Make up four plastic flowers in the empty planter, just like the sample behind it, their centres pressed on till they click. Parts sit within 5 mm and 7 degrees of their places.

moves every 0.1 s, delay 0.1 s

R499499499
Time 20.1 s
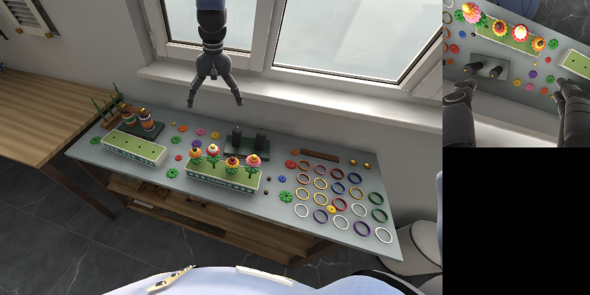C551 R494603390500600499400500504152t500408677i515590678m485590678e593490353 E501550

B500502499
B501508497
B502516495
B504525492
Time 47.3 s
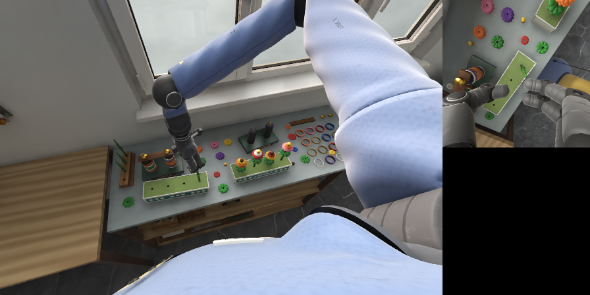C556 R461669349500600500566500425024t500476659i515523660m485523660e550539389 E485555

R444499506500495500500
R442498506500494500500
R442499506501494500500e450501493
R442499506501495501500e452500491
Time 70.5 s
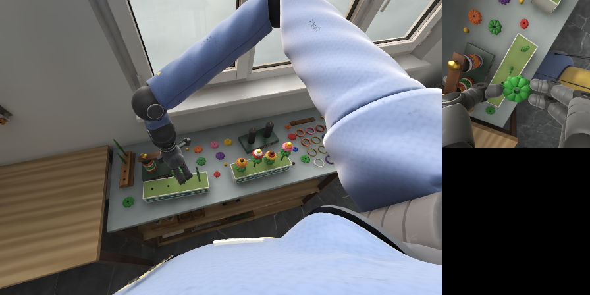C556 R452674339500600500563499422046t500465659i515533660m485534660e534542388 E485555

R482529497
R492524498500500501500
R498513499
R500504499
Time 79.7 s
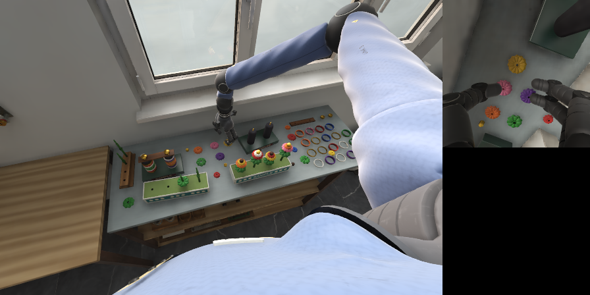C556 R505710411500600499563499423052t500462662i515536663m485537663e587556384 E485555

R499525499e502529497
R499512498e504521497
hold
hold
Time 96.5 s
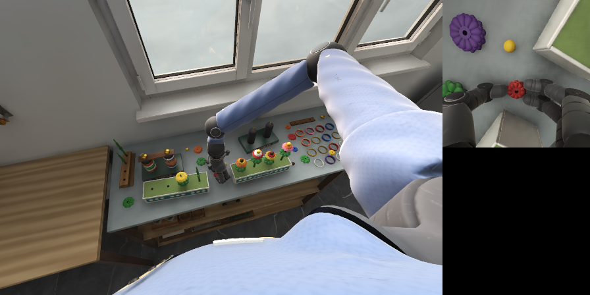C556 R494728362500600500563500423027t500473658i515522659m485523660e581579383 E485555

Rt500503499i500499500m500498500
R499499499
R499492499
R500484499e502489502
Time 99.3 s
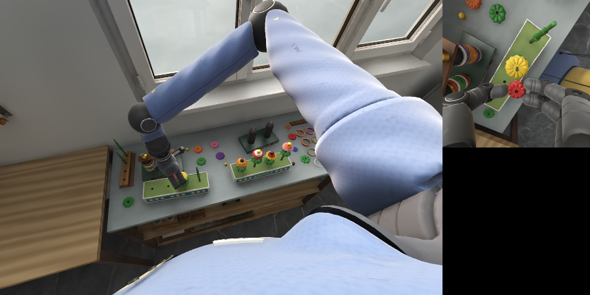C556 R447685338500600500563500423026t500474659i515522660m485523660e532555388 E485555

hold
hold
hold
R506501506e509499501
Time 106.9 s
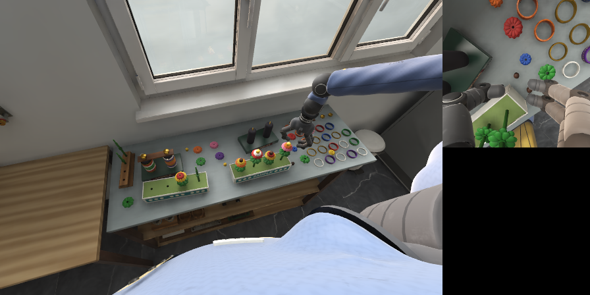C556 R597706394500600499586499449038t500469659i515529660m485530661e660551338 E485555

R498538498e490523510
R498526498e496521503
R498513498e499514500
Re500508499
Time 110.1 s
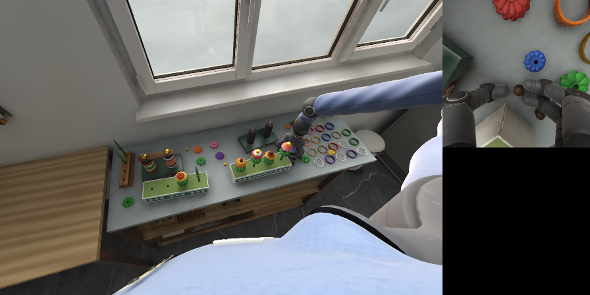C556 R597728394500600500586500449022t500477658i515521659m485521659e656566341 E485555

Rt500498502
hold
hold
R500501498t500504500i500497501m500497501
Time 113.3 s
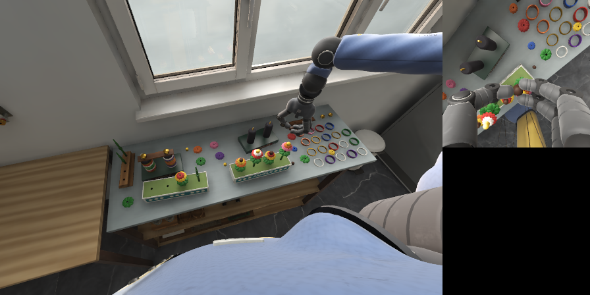C556 R575663386500600501583500445007t500484658i515514660m485513660e663544334 E485555

R444497478499504500500t500501500m500498499
R444499478499504500500
R446499478499504501500e467499533
R445498477499503501500e463498534
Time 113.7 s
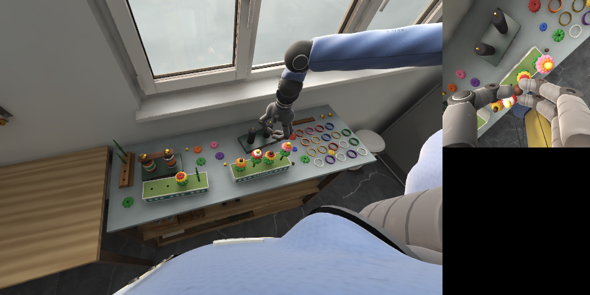C556 R552663377501600500580500440007t500484658i515513659m485513660e649542350 E485555

R445498477500503501500e462499533
R444499477500503501500e456499534
R445499477499504500500e451487535
R445498478499504500500e446485534
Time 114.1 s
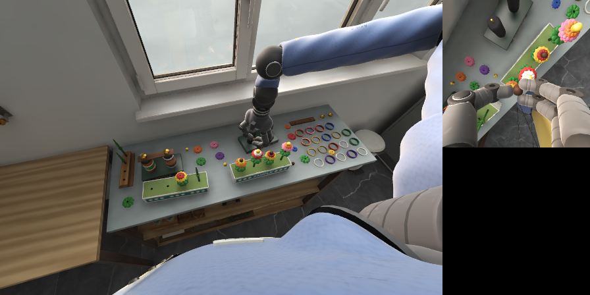C556 R529663369500600500577500436007t500484658i515513659m485513660e629539366 E485555

R445499478500503500500e445493531
R445499477500503501500e446500527
R446500478500504501500
R446500478500505501500
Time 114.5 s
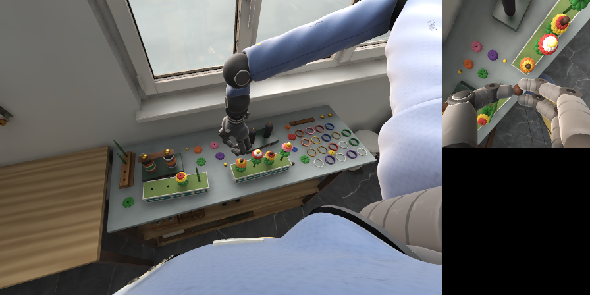C556 R507664360500600500573500432007t500484658i515513659m485513660e604538379 E485555

R445502477500505501500
R444502478500505500500e438507517
R445504478499506500500e438507513
R445506478499506500500e439510510
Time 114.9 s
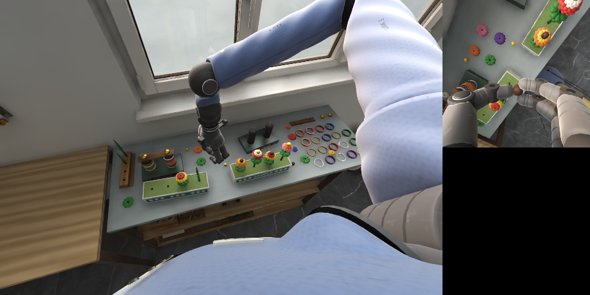C556 R484664352501600500568500426007t500484658i515513659m485513660e577539387 E485555

R446507478500505501500e441511507
R447509478500504501500e441509504
R447514478e437497501
R449520479e438500498
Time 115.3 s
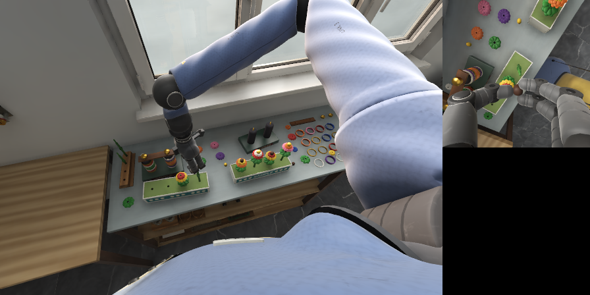C556 R462670343501600499563499422007t500484658i515513659m485513660e549542389 E485555

R457525483
R466529486
R480529492
R491523496
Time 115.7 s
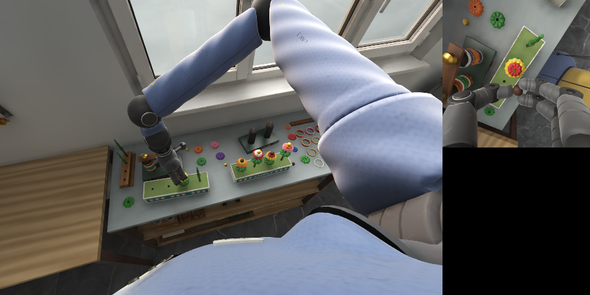C556 R448682338501600499563499422007t500484658i515513659m485513660e532550388 E485555

R498513498
hold
hold
hold
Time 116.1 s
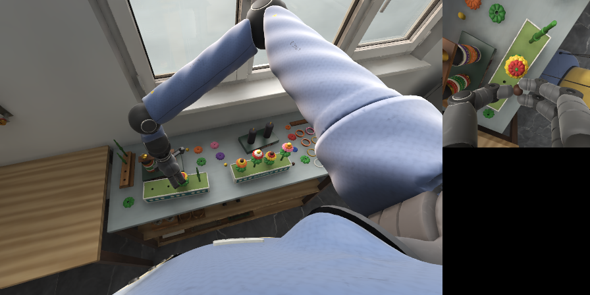C556 R447685338500600500563500423007t500484658i515513659m485513660e530553387 E485555

hold
hold
hold
R506501505
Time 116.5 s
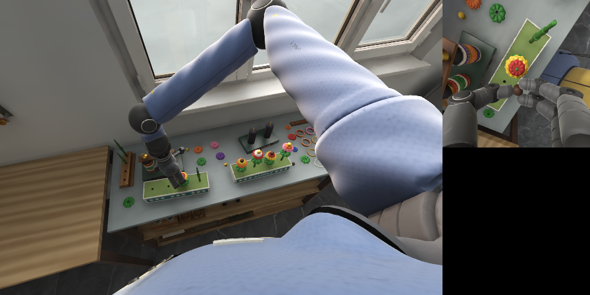C556 R447685338500600500563500423007t500484658i515513659m485513660e531553387 E485555

R511503512
R514504515
R512504513
R507503507
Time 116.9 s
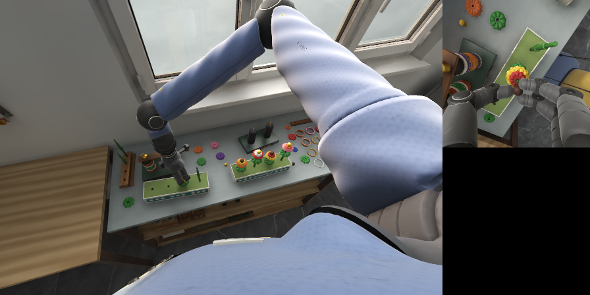C556 R452687343500600500563500423007t500484658i515513659m485513660e538554388 E485555

R502503501
R499503498
R498503498
R499502499
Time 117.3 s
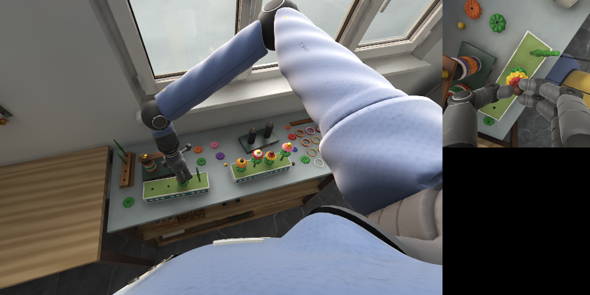C556 R453689344500600500563500423007t500484658i515513659m485513660e538555388 E485555

R500502499
R500501499
hold
R499499499
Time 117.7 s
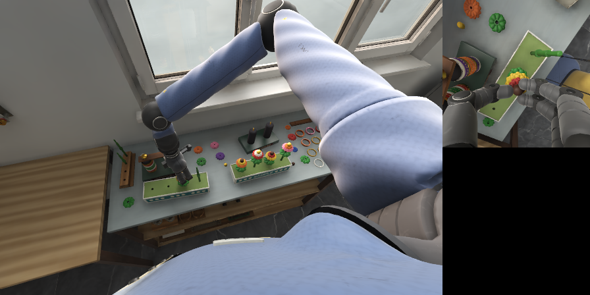C556 R453690344500600500563500423007t500484658i515513659m485513660e538555388 E485555

hold
hold
Ri500499500
Rt500501500i500499500m500499500
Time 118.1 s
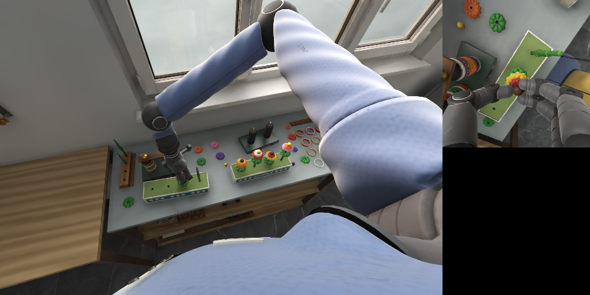C556 R453690344500600500563500423007t500484658i515513660m485513660e538555388 E485555

Rt500498500i500502500m500502500
Rt500497500i500503500m500503500
Rt500495500i500504500m500505500
Ri500505500m500506500
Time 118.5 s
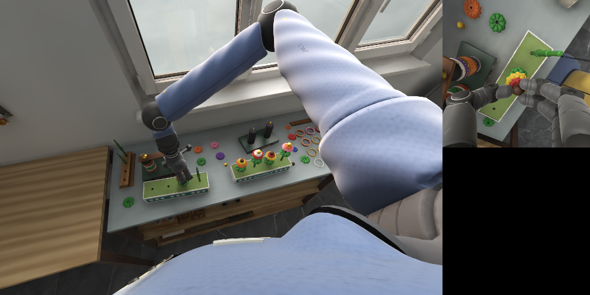C556 R453690344500600500563500423013t500481659i515516660m485516660e538555388 E485555

Rt500497500
Ri500503500
hold
hold
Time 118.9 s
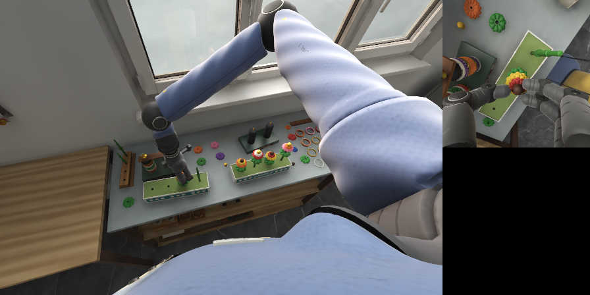C556 R453690344500600500563500423019t500478659i515520660m485520660e538555388 E485555

hold
hold
R499492499e500493500
R499486499
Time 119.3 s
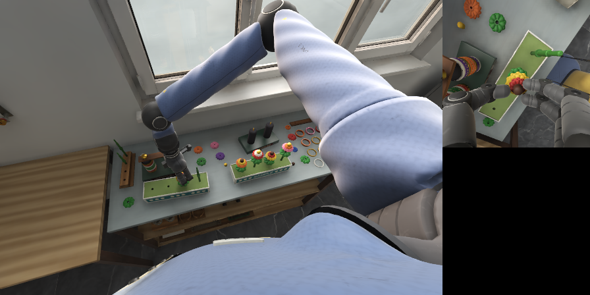C556 R453689344500600500563500423020t500478659i515520660m485520660e538555388 E485555

R497487502
R494493506
R490497511
R487499513
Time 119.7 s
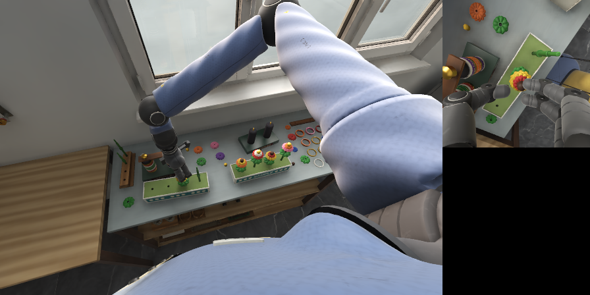C556 R451685346500600500563500423020t500478659i515520660m485520660e538552389 E485555

R488500512
R491501508
R495505504
R498508500
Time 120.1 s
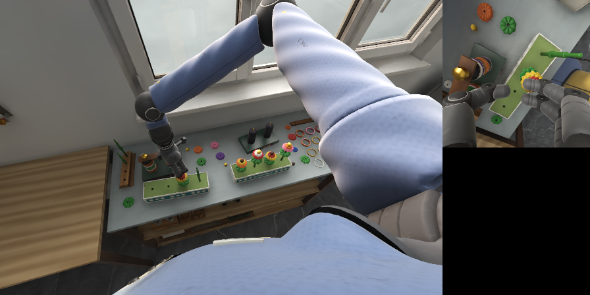C556 R447686351500600499563499423020t500478659i515520660m485520660e536552388 E485555

R499508499
R499507499
R499507499
R500507498
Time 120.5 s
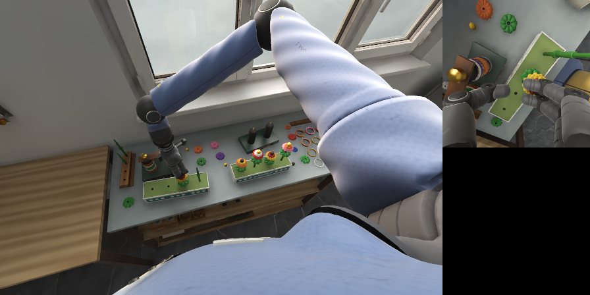C556 R447690351500600499563499423019t500478659i515520659m485520659e535555388 E485555

R500509499m500501501
R500512499
R500514499i500501502m500502502
R500516499
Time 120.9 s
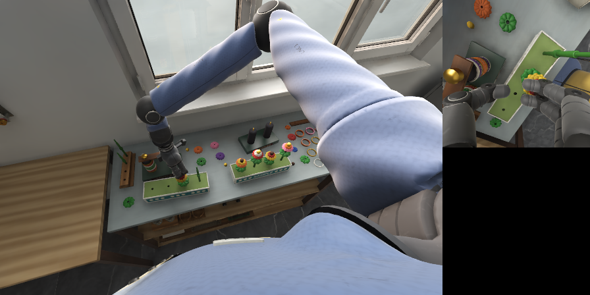C556 R447691352501600498563497423019t500478659i515519658m485519658e534556389 E485555

R501517499i500502503m500503503
R501516499i500502504m500503504
R501516499
Ri500503505m500503505
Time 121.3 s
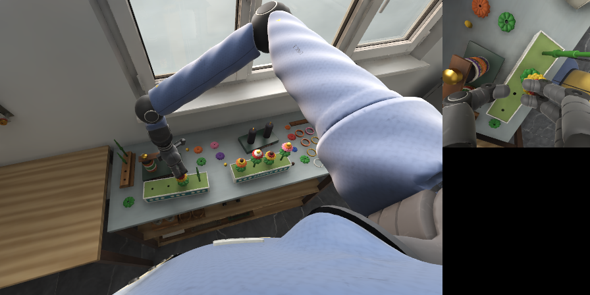C556 R446691352503600496563495423019t500478659i515519658m485519658e534556389 E485555

Ri500503505m500504505
Ri500503505m500504505
Ri500502505m500503505
R501515498t500498500i500505505m500506505
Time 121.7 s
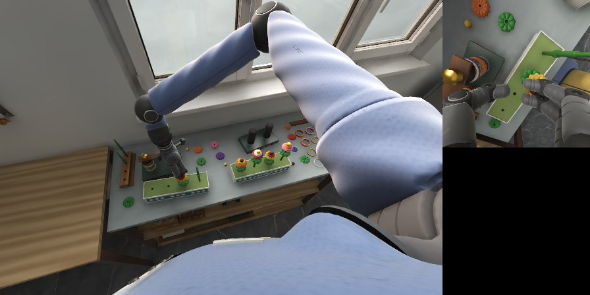C556 R446691352503600496563495423020t500478659i515521660m485521660e534556389 E485555

R501510498e506504501
R501505499
R501499498
R501493498i500503501m500504501
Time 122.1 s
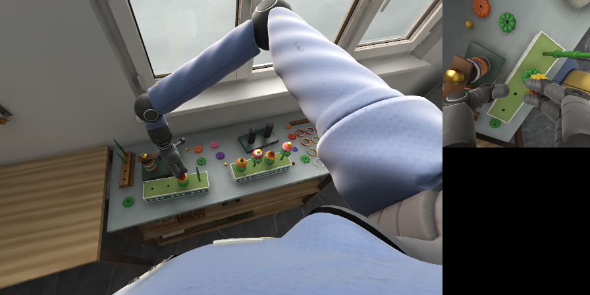C556 R447689352502600497563496423026t500476659i515524663m485525663e534554388 E485555

R500488498m500502500
R501485497i500500498m500499498
R503489494i500498497m500497497
R505494491m500497497
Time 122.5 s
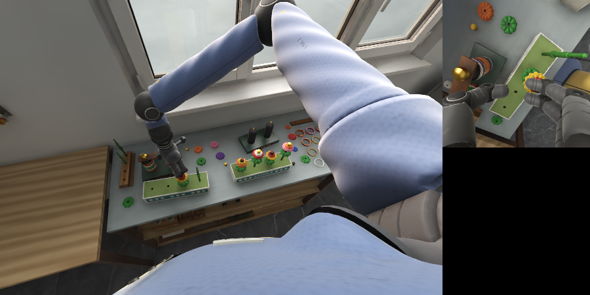C556 R447685351500600499563499423027t500476659i515525663m485526663e536551388 E485555

R509498487
R512499484i500499499
R512501484
R509502488
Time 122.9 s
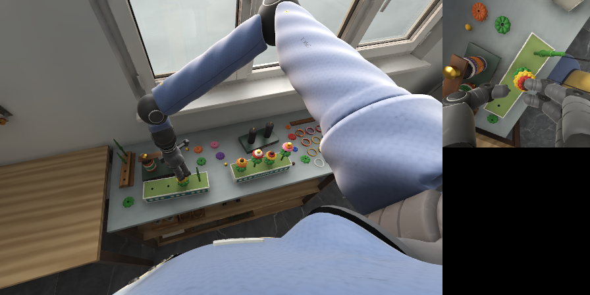C556 R452685345500600500563500423025t500476659i515523660m485523660e538552389 E485555

R504506493
R501509497e500505500
R499510498
R499508499
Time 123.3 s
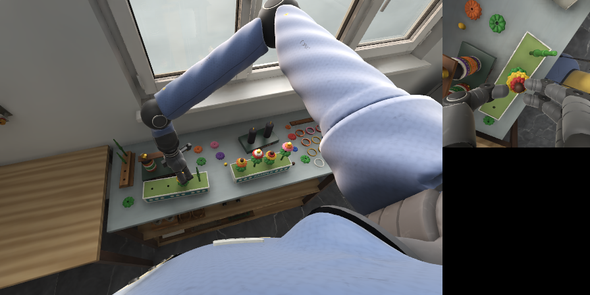C556 R453688344500600500563500423025t500476659i515523660m485523660e538553388 E485555

hold
R500501499
hold
hold
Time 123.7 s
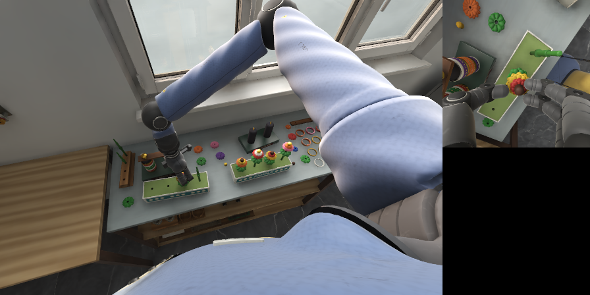C556 R453689344500600500563500423025t500476659i515523660m485523660e538554388 E485555

Rt500504500i500495500m500495500
hold
Rt500504500i500495500m500495500
Rt500503500i500495500m500495500
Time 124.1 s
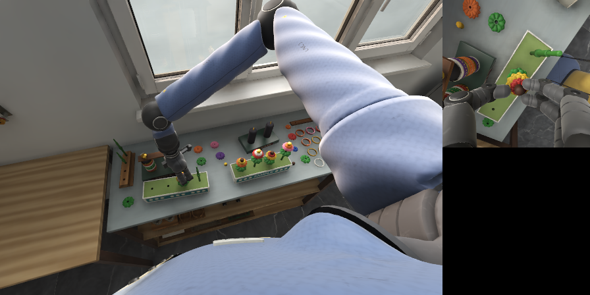C556 R453689344500600500563500423017t500479659i515519660m485519660e538554388 E485555

Rt500503500i500495500m500495500
Rt500503500i500495500m500495500
Rt500504500i500495500m500495500
Rt500504500i500495500m500495500
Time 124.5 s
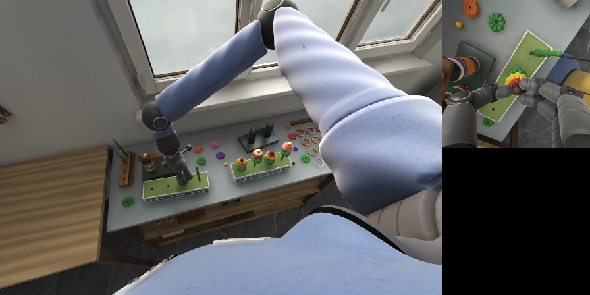C556 R453689344500600500563500423008t500483659i515513660m485513660e538554388 E485555

Rt500500499i500499500m500499500
Rt500501499i500499499m500499499
Rt500502498i500499498m500499498
Rt500503498i500497498m500497498
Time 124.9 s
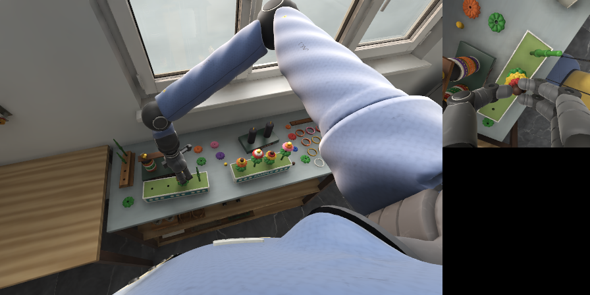C556 R453689344500600500563500423007t500483659i515512660m485512660e538554388 E485555

hold
Rt500503499
hold
hold
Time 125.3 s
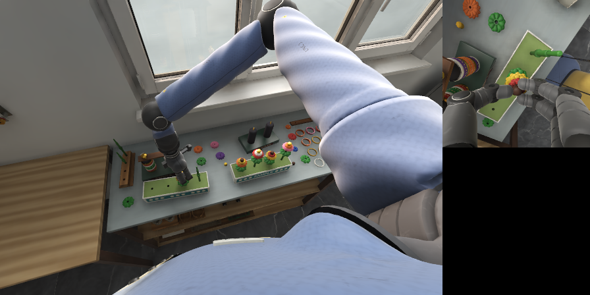C556 R453689344500600500563500423006t500483658i515512660m485512660e538554388 E485555

hold
hold
hold
hold
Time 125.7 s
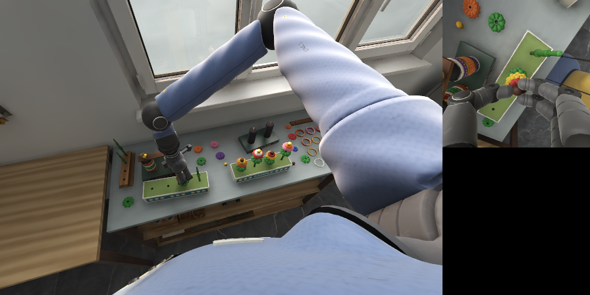C556 R453689344500600500563500423006t500483658i515512660m485512660e538554388 E485555

R499498499
R499497500
R499496500
R499496499
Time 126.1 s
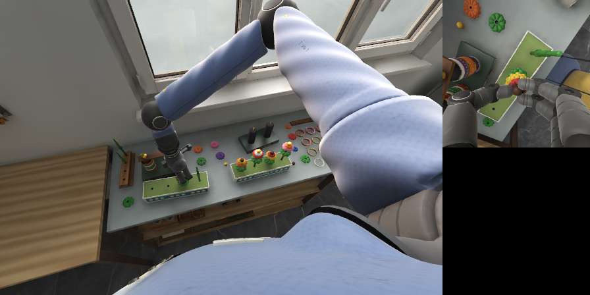C556 R453688344500600500563500423006t500483659i515512660m485512660e538554388 E485555

R499497499
hold
hold
hold
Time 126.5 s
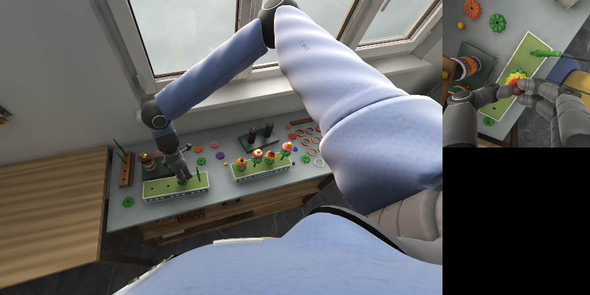C556 R453688344500600500563500423006t500483659i515512660m485512660e538553388 E485555

hold
R499500498
R499501498
R499501499
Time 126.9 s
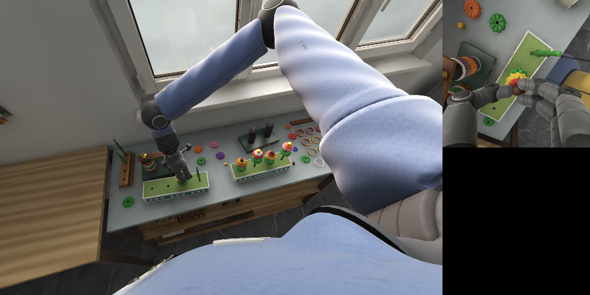C556 R453688344500600500563500423006t500483659i515512660m485512660e538554388 E485555

R500501499
hold
hold
hold
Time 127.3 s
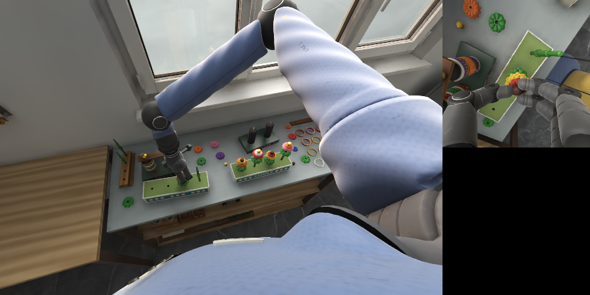C556 R453689344500600500563500423006t500483659i515512660m485512660e538554388 E485555

Rt500501499i500499500m500499500
Rt500500499i500499500m500499500
R499499499t500498500i500502500m500502500
Rt500497500i500503500m500503500
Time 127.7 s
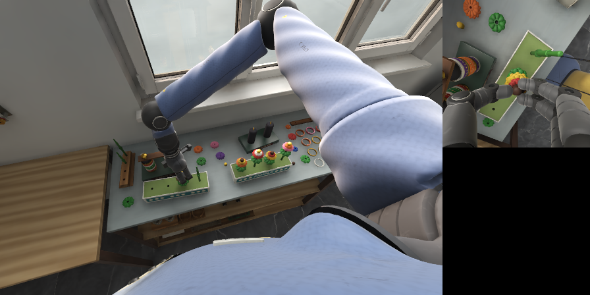C556 R453689344500600500563500423008t500482659i515512660m485512660e538554388 E485555

Rt500496500i500504500m500505500
Rt500496500i500507500m500507500
Rt500498500
hold
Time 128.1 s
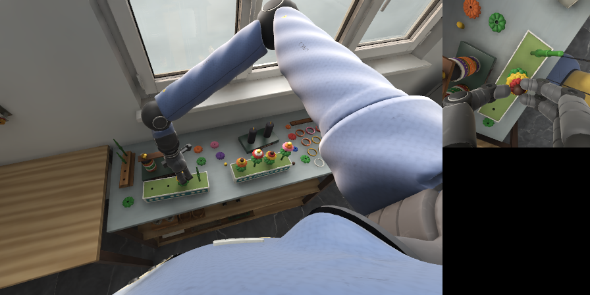C556 R453689344500600500563500423018t500478659i515519660m485519660e538554388 E485555

hold
hold
hold
hold
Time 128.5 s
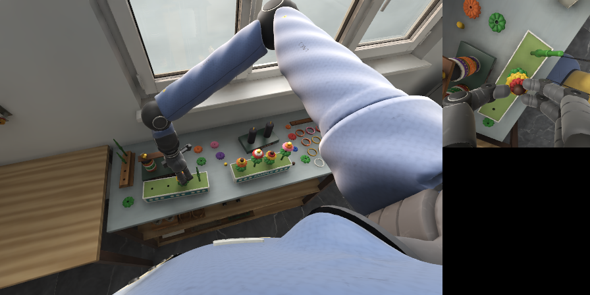C556 R453689344500600500563500423020t500478659i515520660m485520660e538554388 E485555

R499491499t500493500i500508500m500508500
R500482499t500485502i500516503m500516503
R503472500t500485503i500515503m500515503
R507466500t500490503
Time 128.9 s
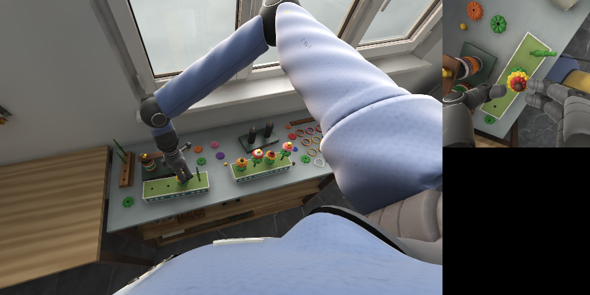C556 R454683344500600500563500422045t500466660i515533662m485533662e540550389 E485555

R518461503m500504501e523469501
R529461506
R540466510
R546473511
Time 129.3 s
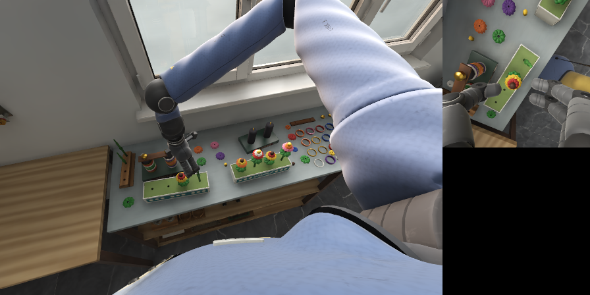C556 R465668347500600500563500422052t500462662i515536663m485536663e554538389 E485555

R550478512500502499500
R551482513500504499500e563485493
R552486513500507499500e565488490
R552489512500510499500e565492487
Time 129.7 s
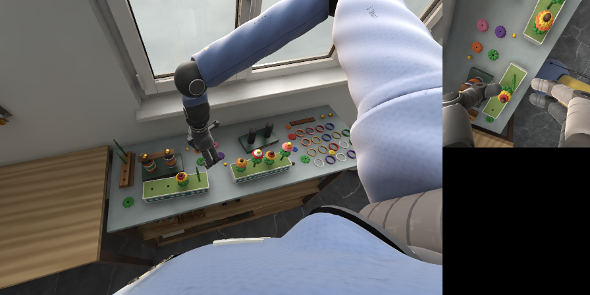C556 R486660352499600500559500419052t500462662i515536663m485537663e579531386 E485555

R553492512500511499500e567495484
R554493514500510499500e567497480
R554495513500509499500e565499477
R553496513500508499500e563501474
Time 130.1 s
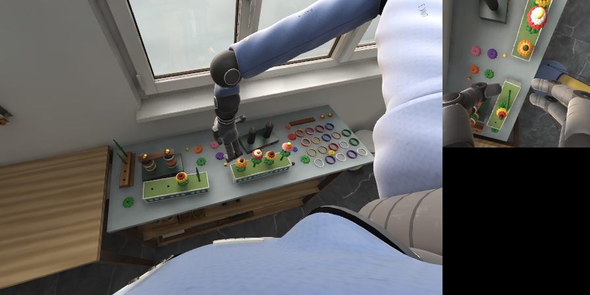C556 R509658358500600500546500411052t500462662i515536663m485537663e606530377 E485555

R553496514500507499500e564501470
R553497513500507499500e562503467
R554499513500507500500e560505463
R554499513501506500500
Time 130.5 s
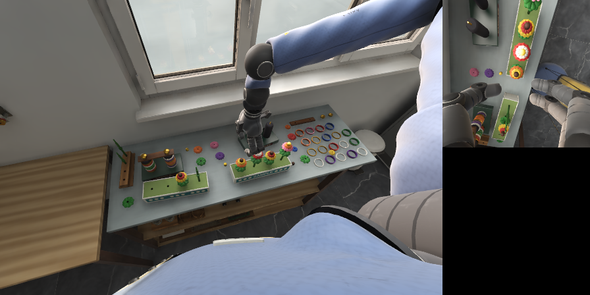C556 R532657364499600499537500407052t500462662i515536663m485537663e631530363 E485555

R553500513501506499500
R553502513500507499500
R553504513500507499500e546510458
R554506513500508499500e542511458
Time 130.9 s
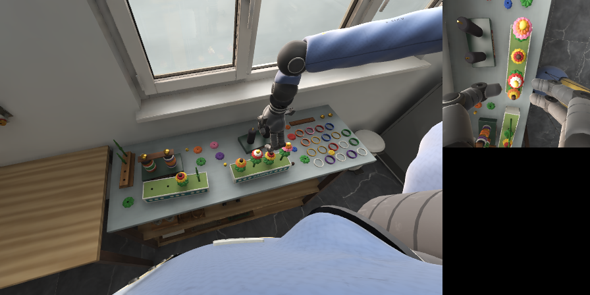C556 R554659369499600499528500404052t500462662i515536663m485537663e652534346 E485555

R552508513501509499500e538514459
R552511513501510499500e535513460
R551515513501510499500
R549518513500510499500
